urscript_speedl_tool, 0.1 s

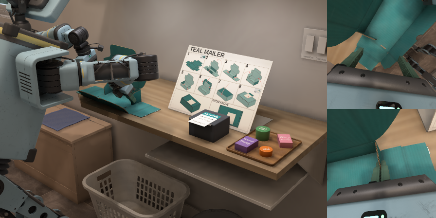R -153 710 1824, 43 79 44, 72 0 -70, 2. L -347 631 1928, 22 97 8, -34 16 -93, 99. Base. Camera 738, -1 38 92, 100 2 0

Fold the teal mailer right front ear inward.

speedl(in_tool([0.000, 0.000, 0.000, 0.00, 0.00, 0.00]), a=5) # right
rq_move(255) # right
speedl(in_tool([-0.020, 0.048, 0.003, -0.03, -0.14, 0.54]), a=5) # left
rq_move(14) # left
set_base([0.000, 0.000, 0.00])
